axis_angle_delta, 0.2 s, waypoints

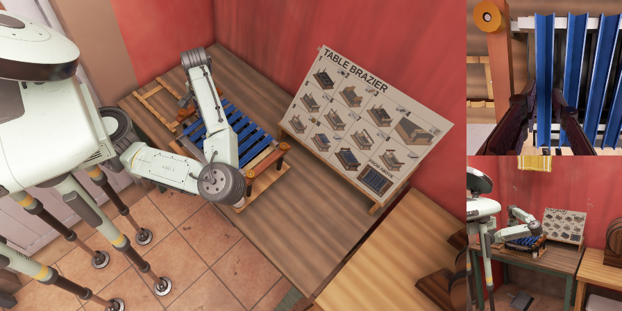R 532 61 154, 8 3 -100, 27 -96 0, 21. Base. Camera 281 -622 1022, 25 48 -84, 89 -46 0

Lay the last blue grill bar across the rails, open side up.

position: 0.0 0.0 0.4; rotation: 0.07 0.99 -0.10 0.4; gripper: 2.5
base: 0.0 0.0 0.0
